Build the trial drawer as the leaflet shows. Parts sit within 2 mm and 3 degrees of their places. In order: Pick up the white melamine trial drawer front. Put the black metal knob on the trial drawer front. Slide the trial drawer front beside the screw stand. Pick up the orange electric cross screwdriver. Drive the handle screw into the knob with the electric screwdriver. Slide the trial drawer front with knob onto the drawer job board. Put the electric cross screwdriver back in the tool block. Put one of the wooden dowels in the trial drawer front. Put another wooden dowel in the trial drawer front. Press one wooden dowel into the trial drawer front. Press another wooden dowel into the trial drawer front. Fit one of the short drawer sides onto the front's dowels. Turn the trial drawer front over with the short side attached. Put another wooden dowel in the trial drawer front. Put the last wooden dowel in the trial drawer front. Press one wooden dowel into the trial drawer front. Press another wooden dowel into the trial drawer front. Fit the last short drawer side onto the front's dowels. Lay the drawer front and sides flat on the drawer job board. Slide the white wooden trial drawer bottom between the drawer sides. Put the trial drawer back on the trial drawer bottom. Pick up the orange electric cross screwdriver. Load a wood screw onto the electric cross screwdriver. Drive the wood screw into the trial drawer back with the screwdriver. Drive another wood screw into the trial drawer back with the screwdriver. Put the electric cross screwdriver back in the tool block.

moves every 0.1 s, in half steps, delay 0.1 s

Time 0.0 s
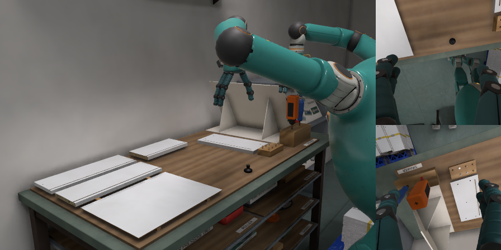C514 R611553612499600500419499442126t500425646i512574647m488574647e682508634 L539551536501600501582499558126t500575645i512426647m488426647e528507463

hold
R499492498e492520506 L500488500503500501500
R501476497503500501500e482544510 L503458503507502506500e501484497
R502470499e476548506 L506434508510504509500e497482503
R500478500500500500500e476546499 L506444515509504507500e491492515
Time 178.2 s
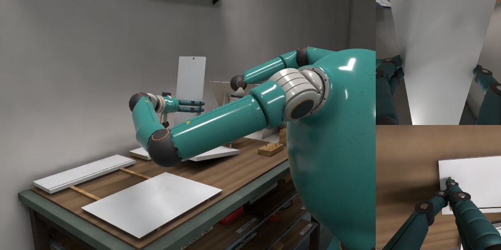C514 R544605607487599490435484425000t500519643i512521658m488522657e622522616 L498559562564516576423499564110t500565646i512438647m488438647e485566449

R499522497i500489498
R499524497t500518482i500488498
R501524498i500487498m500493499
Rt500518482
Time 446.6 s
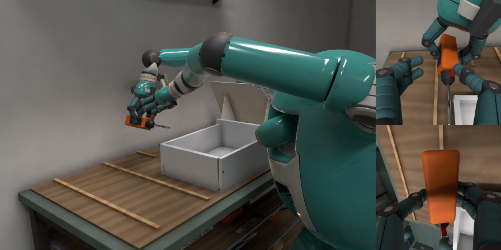C514 R453573554478594474562534571035t500477644i512530647m488530647e535519597 L463561543432554549565514575049t500534645i512467646m488467646e517511443

hold
hold
L499502498
L498506497
L498508497
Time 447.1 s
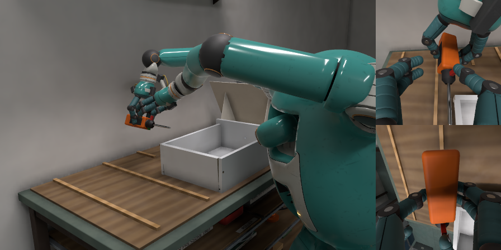C514 R453573554478594474562534571035t500477644i512530647m488530647e535519597 L463562542432554549565514575049t500534645i512467646m488467646e517511442

L498506497
L496506498t500500501
L496508498
L498510497t500500501
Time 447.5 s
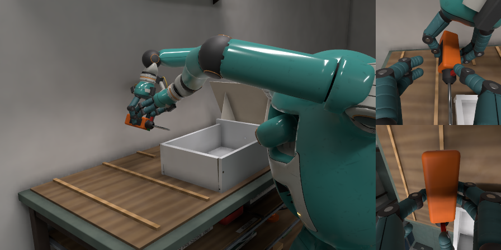C514 R453573554478594474562534571035t500477644i512530647m488530647e535519597 L462563542432554549565514575050t500534645i512467646m488467646e517512442

L498510497
hold
hold
hold
L512482499
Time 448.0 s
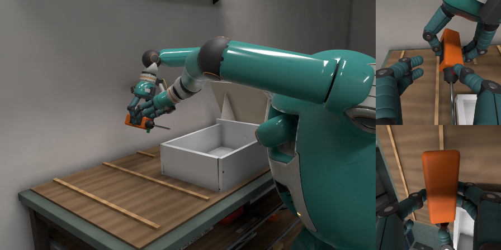C514 R453573554478594474562534571035t500477644i512530647m488530647e535519597 L462565541432554549565514575050t500534646i512467646m488467646e516513442

L527466492499500498500t500500499
L552480479493498488500
R498498504 L574506465484498475500
R482504529 L586520458479498468500
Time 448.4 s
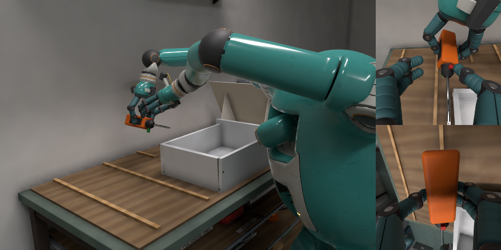C514 R453573554478594474562534571035t500477644i512530647m488530647e535519597 L468561539434558548565513575050t500534645i512467646m488467646e517508439

R465508554502500499500 L589526456476498465500
R458510564 L588530457477496462500
R458512564 L588528454479496461500
R463526557 L588530454479496456500
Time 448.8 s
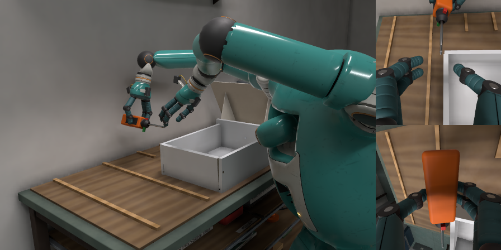C514 R446574564478594475562533571035t500477644i512530647m488530647e532522595 L488567529451579535566508574050t500534645i512467646m488467646e517503436

R472544546501502502500 L583528458481494454500
R485562526 L551516475488496471500
R496572508e497518500 L518506491
R503572500
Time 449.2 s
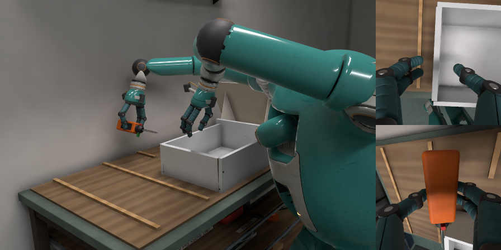C514 R440584573478594475563533570035t500477644i512530647m488530647e528528594 L504572521474594524565499576050t500534645i512467646m488467646e515504433

R503564498
R503558498
R502544499
R500524500
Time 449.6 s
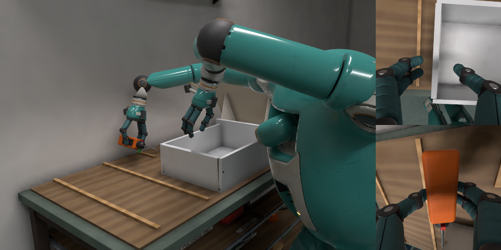C514 R440599573478594475563533570035t500477644i512530647m488530647e527533594 L505573521475594523565499576050t500534645i512467646m488467646e515504433

hold
L500498500
hold
R503498500 L500506500
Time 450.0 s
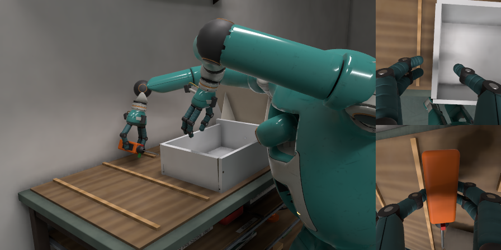C514 R440602573478594475563533570035t500477644i512530647m488530647e527534594 L505572521475594523565499576050t500534645i512467646m488467646e516504433

R505498496500498500500 L497540492
R505498494500496500500 L495572486
R506498491500496500500 L497572490
R507496492500496500500 L499558496
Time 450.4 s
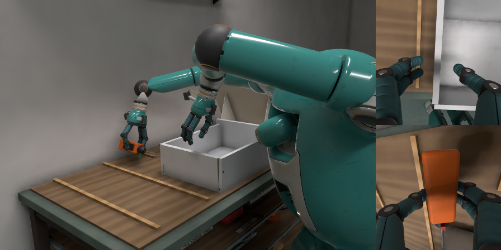C514 R441603573478594475562533571035t500477644i512530647m488530647e527534594 L504581519475594523565499576050t500534645i512467646m488467646e514508433

R505496496 L502548499
L502544499e498518507
L500526500e499508506
hold
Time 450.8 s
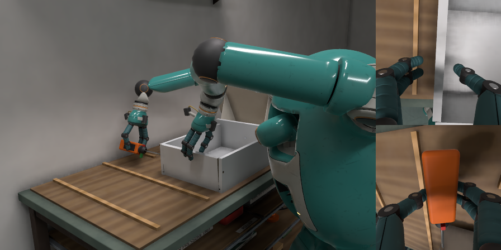C514 R442602572478594475560533572035t500477644i512530647m488530647e528534594 L504592519475594523565499576050t500534645i512467646m488467646e513514434

hold
hold
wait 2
Lt500496500i500505500m500505500
hold
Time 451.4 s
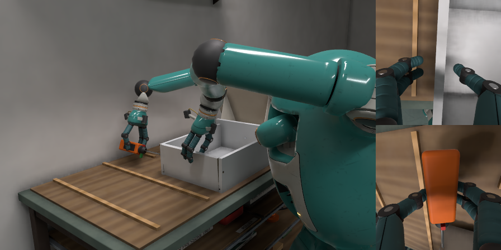C514 R442602572478594475560533572035t500477644i512530647m488530647e528534594 L504593519474594523565499576050t500534645i512467646m488467646e513514434

hold
Lt500496500i500505500m500505500
Lt500496500i500505500m500505500
Lt500496500m500505500
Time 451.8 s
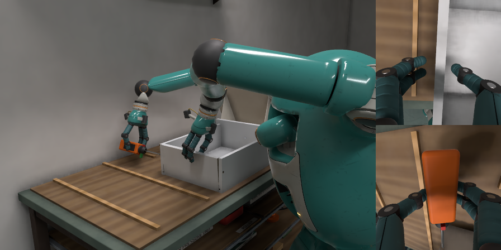C514 R442602572478594475560533572035t500477644i512530647m488530647e528534594 L504593519474594523565499576039t500529645i512473646m488473646e513514434

Lt500496500i500505500m500505500
Lt500496500i500505500m500505500
Lt500496500m500505500
Lt500496500i500505500m500505500
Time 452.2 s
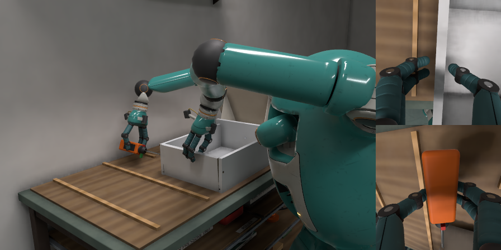C514 R442602571478594475560533572035t500477644i512530647m488530647e528534594 L504593519474594523565499576029t500525645i512479646m488478646e513514434

Rt500531484 Lt500496500i500504500m500505500
Lt500496500i500504500m500505500
Lt500496500i500505500m500505500
Lt500496500m500505500
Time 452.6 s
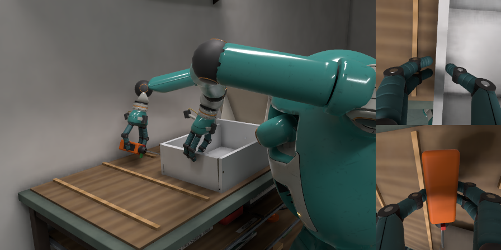C514 R442602571478594475560533572035t500477644i512530647m488530647e528534594 L504593519474594523565499576019t500520645i512483646m488484646e513514434

Lt500496500i500505500m500505500
Lt500501500i500505500m500505500
Li500505500m500505500
Li500505500m500500499
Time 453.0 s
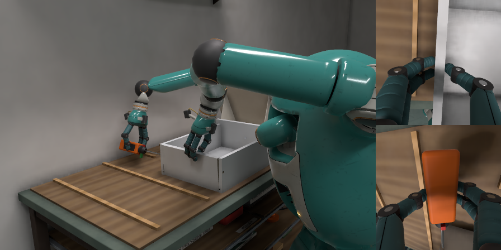C514 R442602572478594475560533572035t500477644i512530647m488530647e528534594 L504593519474594523565499576013t500519645i512488647m488489647e513514434

Lt500487495i500508496m500508496
Lt500474488i500516492m500516492
Lt500465481i500523487m500524488
Lt500468482i500523487m500524488
Li500524487
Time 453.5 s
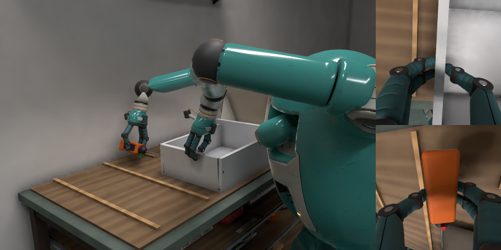C514 R442602572478594475560533572035t500477644i512530647m488530647e528534594 L504593519475594523565499576008t500516644i512490646m488490646e513514434

hold
Lm500524487
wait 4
L500498497
hold
hold
R499500498 L499500498
R498500497 L498502501
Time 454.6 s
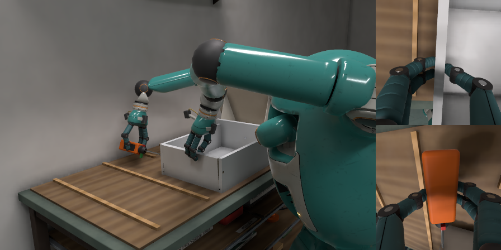C514 R442602572478594475560533572035t500477644i512530647m488530647e528534594 L504593519474594523565499576008t500516644i512490646m488490646e513514434

L498504501
L498506501
hold
L498506501
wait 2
R503498498 L498508501
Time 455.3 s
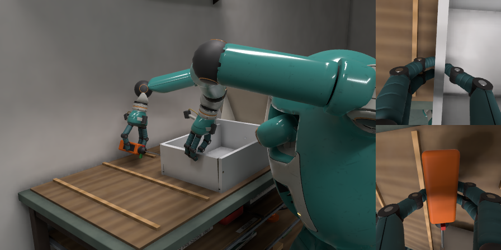C514 R441603571478594475560533572035t500477644i512530647m488530647e527534594 L504593519474594523565499576008t500516644i512490646m488490646e513515435

R505498494 L498510501
R508498494
R510500493 L497510502
R512500489 L495510504
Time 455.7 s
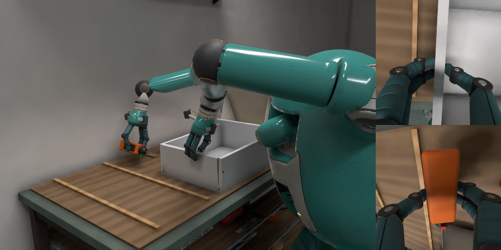C514 R442603571478594475560533572035t500477644i512530647m488530647e528534595 L504593519474594523565499576008t500515644i512490646m488490646e513515435

R512500486
R512500489
Rt500532483i500472491
Rt500531485i500471490m500471490
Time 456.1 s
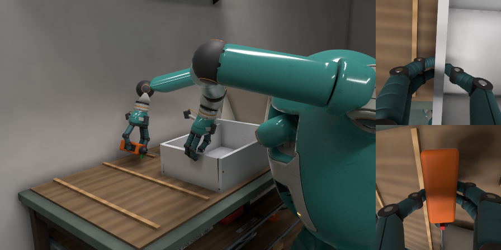C514 R443602570477594476560533572035t500477644i512529647m488529647e529533595 L504594519475594523565499576008t500515644i512490646m488490645e513515435

hold
L494510505
R509500488496498498500
R504500492 L495510504
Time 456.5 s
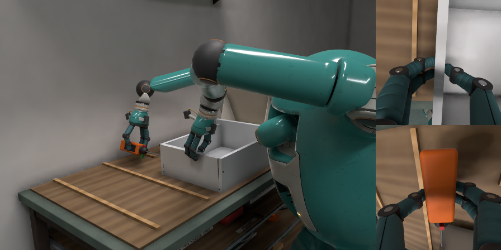C514 R443602570478595476561532573035t500476644i512529646m488529647e529533595 L504594519475594523565499576008t500515644i512490646m488490645e513515435

R498502497
R493500500 L496510501
R491498504 L497510500
R494498505
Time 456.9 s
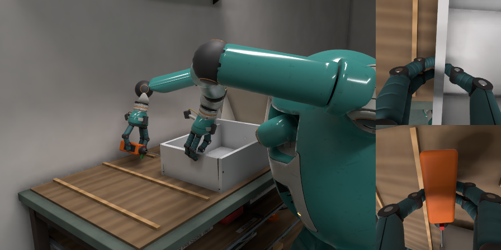C514 R442603570479595475560533573035t500476644i512529646m488529647e528534594 L504593519474594523565499576008t500515644i512490646m488490646e513515435

hold
hold
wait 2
R498500504
R496502505
